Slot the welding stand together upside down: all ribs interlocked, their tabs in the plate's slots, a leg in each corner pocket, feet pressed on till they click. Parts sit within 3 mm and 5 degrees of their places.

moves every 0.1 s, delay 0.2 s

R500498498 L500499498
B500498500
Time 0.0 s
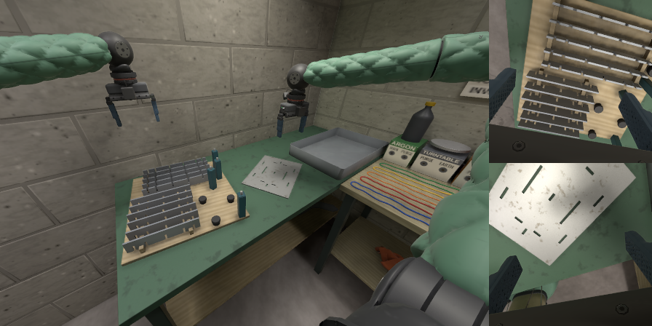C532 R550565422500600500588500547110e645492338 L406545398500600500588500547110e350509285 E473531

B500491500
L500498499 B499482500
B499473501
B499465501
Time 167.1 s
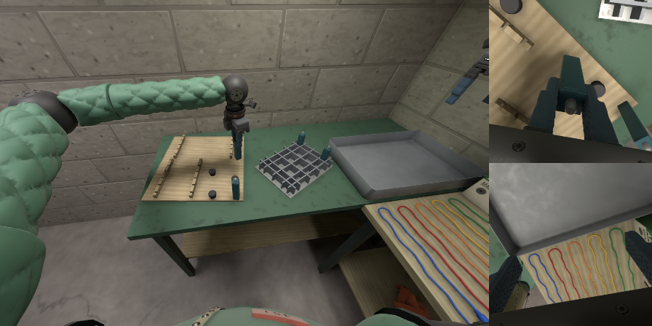C544 R674554379500600500600500504110e689507253 L497601386501600503552503415024e376546350 E498543

L540498478503497499500
L543501475503497499500
L545502474503497499500
L548503472503497499500e548500517
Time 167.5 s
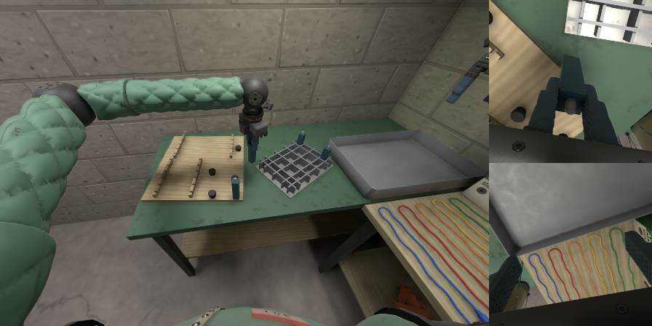C544 R674553379500600500600500504110e689506253 L513599378501600507556505417024e389545356 E498543

L547503473503497499500e550499515
Re498495507 L545503474503497500500e550502514
L540504476502498500500e547505511
L533502481502498499500
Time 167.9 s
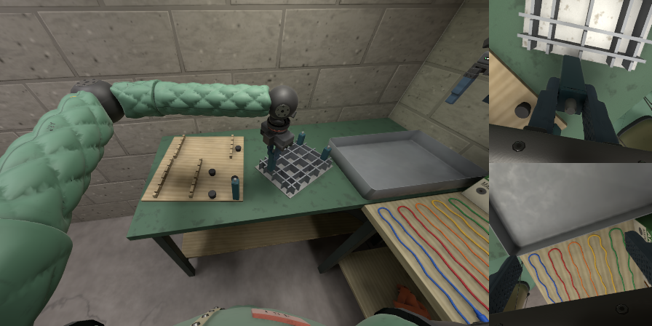C544 R674553379500600500600500504110e689506253 L530601369502599511559508420024e403545361 E498543

L525505484
L517502490
L510502492
L504501496
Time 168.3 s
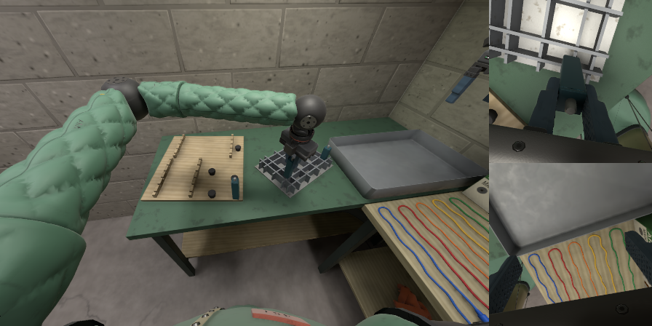C544 R673553379500600500600500504110e688506253 L545603360502599514561510422024e419546365 E498543

hold
hold
hold
L499501499
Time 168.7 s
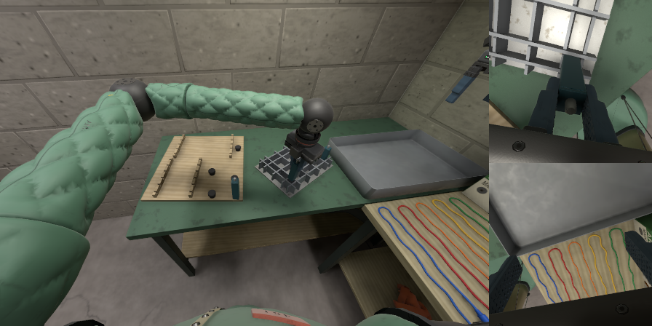C544 R673553379500600500600500504110e688506253 L547605359502599514561510422024e421546365 E498543

L500504499
L500505499
L499503498
L498500497
L498499496
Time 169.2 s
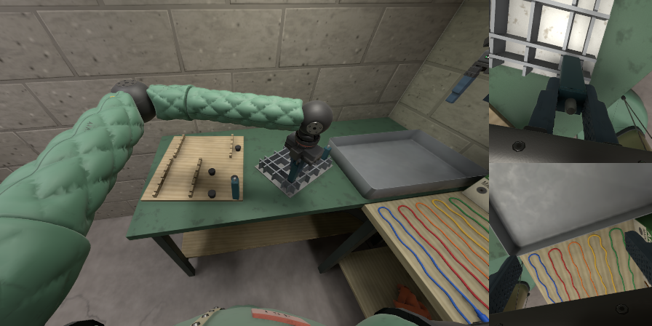C544 R673553379500600500600500504110e688506253 L548606359502599514561510421024e421547365 E498543

L498498495
L498499495
L499500499498500500500
L499502502494500501500
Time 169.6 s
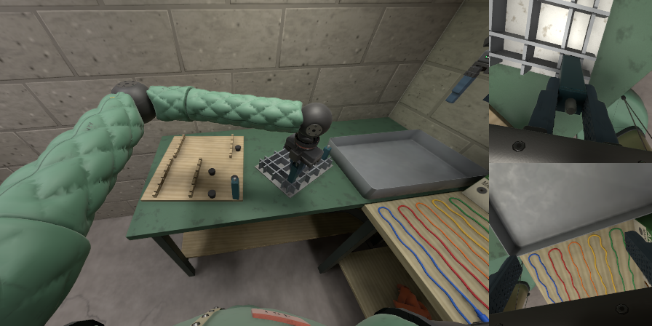C544 R673553379500600500600500504110e688506253 L547607358502599514561510421024e421548365 E498543

L500506505490500502500
L500509507490500502500
L500511506493500501500
L500512503496500500500
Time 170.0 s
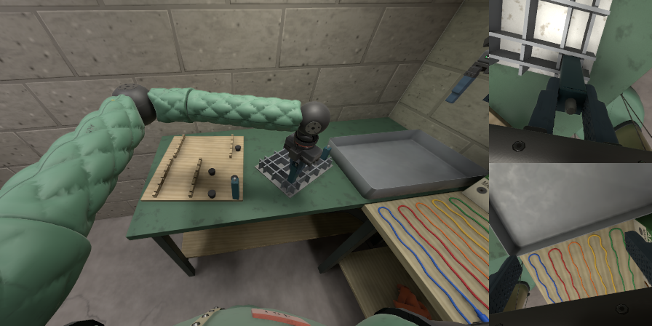C544 R673553380500600500600500504110e688506253 L548609360501600505561504421024e421552365 E498543

L500512500
L499511499
L499507499
L499504499
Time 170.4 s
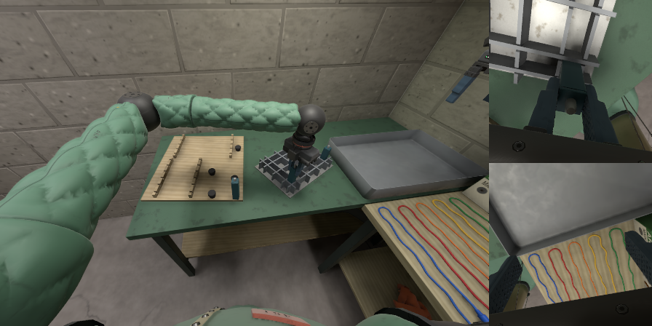C544 R673553379500600500600500504110e688506253 L548614361500600500561500421024e421556365 E498543

hold
L499499499
hold
L499499499
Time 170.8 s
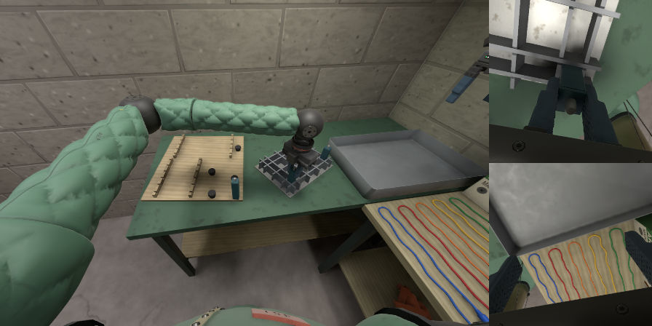C544 R673553379500600500600500504110e688506253 L548617361500600500561500421024e421557365 E498543

hold
hold
L499499499500500500526
hold
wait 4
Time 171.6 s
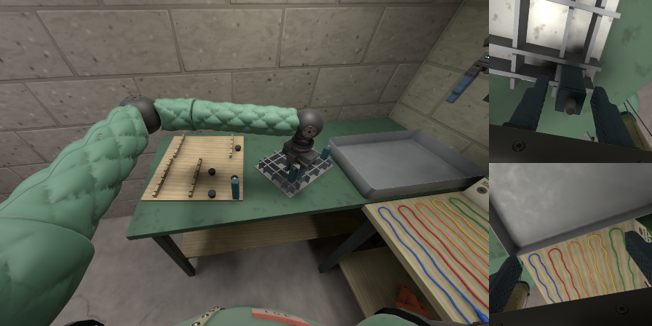C544 R673553379500600500600500504110e688506253 L548617361500600500561500421050e421557365 E498543

L499494499
L499485499
L499476499e505487501
L499471499
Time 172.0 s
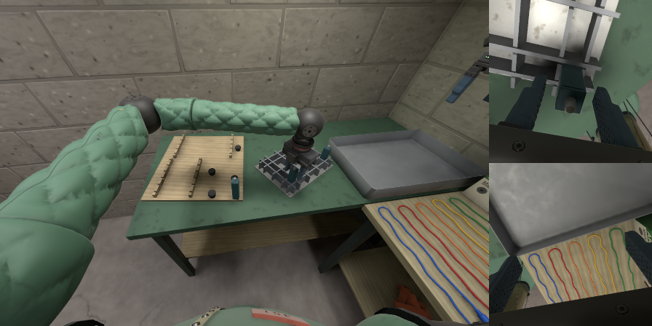C544 R673553379500600500600500504110e688506253 L548616361500600500561500421050e421557365 E498543

L498470499
L495475498500502500500
L491479497500504500500
L486482496500506500500
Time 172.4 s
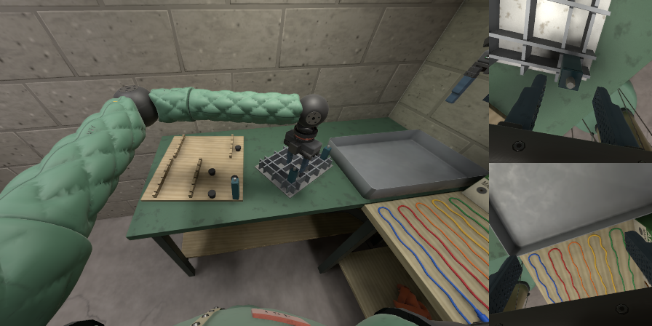C544 R673553379500600500600500504110e688506253 L547605361500600500561500421050e421551365 E498543

L481486495500507500500
L478489493500509500500
L474491493500511500500
L471493492500513500500
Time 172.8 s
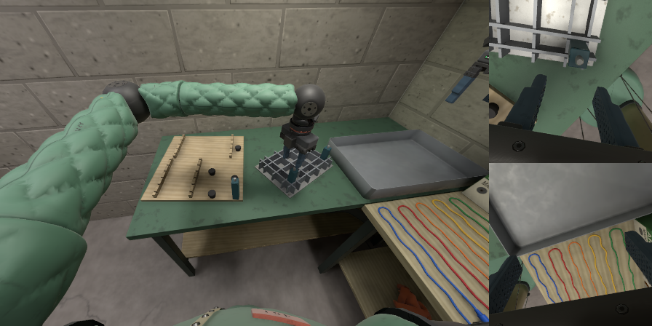C544 R673553379500600500600500504110e688506253 L541599360500600500553500415050e416547365 E498543

L467495491500515500500e473499493
Re498497507 L464497490500517500500e470500492
L463499490500518501500e469503491
Re498491507 L463500490500518500500e469503490
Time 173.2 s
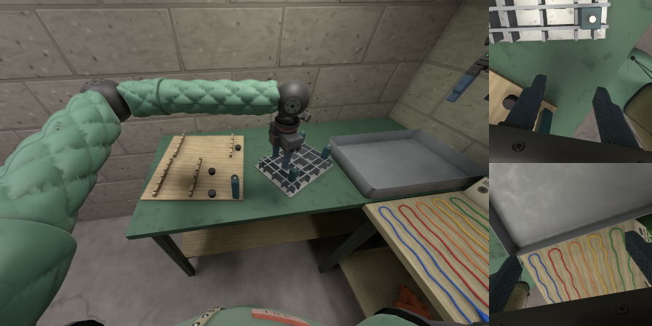C544 R673551380500600500600500504110e688505253 L529595357500600500536500407050e405544362 E498543

L461505489500518500500
L461501490500518500500
L460505489500518501500
L460503490500517500500
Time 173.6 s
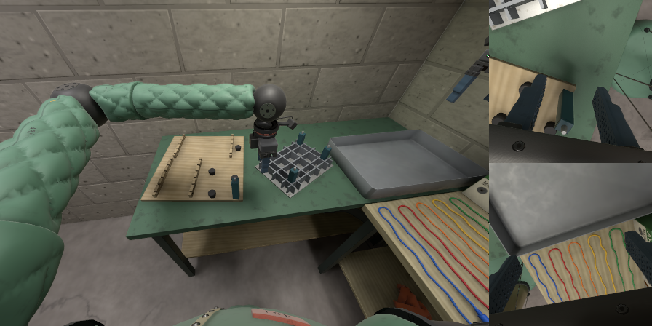C544 R674553380500600500600500504110e689506253 L512598352500600500507500400050e386548355 E498543

L463503490500514500500
L468504491500510500500
L476505493500507501500
L484504496
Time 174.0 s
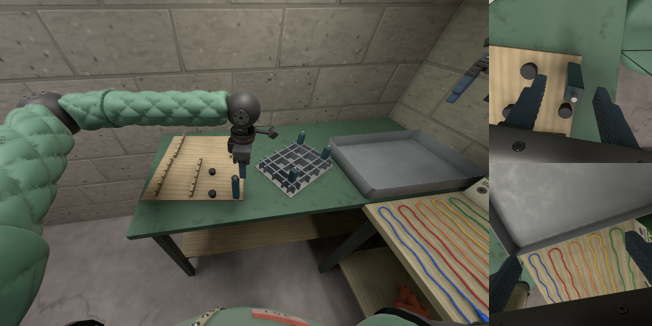C544 R674553380500600500600500504110e689506253 L498600348501600500486500401050e372550348 E498543

L491503497
hold
hold
hold
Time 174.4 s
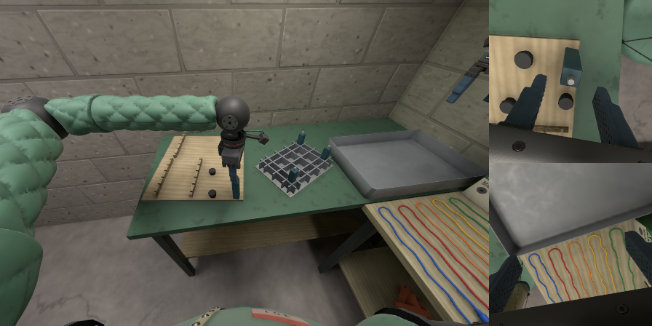C544 R674553380500600500600500504110e689506254 L493602347500600500484500401050e368551346 E498543

L499506499500499500500
L499515499e500510501
L498523499500498499500e502512500
L498527498500497499500e501516499
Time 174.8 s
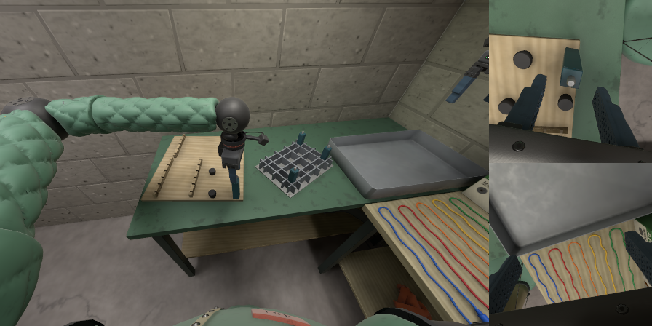C544 R674553380500600500600500504110e689506254 L493604347499600500484500401050e368551346 E498543

L498524498
L499515499500499500500
L499510498
hold
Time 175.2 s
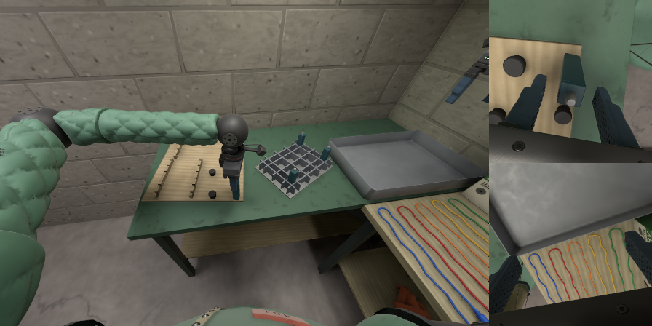C544 R674554380500600500600500504110e689506253 L493615347500600500487500401050e367558345 E498543

L499498499
hold
L499499499500500500460
L499499499500500500460
L499499499500500500460
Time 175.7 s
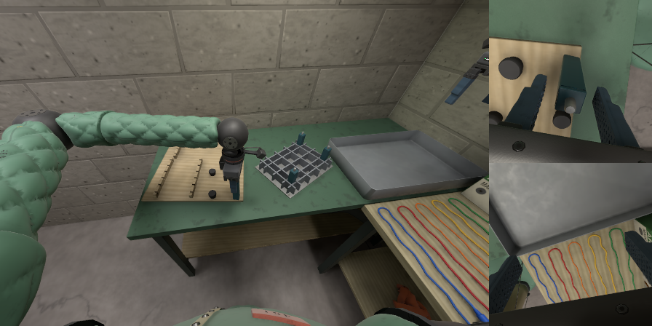C544 R674554380500600500600500504110e689506253 L493616347500600500487500401050e367559345 E498543

L499498499500500500460
L499498499500500500475
hold
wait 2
L500491500
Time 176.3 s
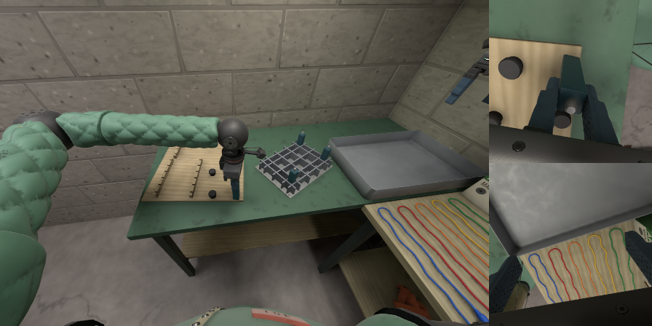C544 R674554380500600500600500504110e689506253 L493616347500600500487500401024e367559345 E498543

L501483501
L503479503501497499500
L506479506501494499500
L509482510501492499500
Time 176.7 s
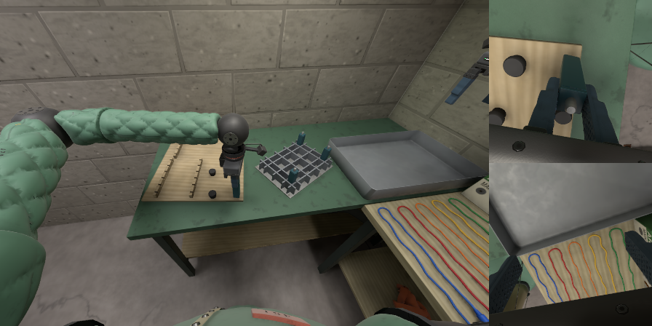C544 R674554380500600500600500504110e689506253 L493612348500600500488500401024e367557345 E498543

L512486514501492499500
L515491517502490498500
L518493520502487498500
L521495523503484498500
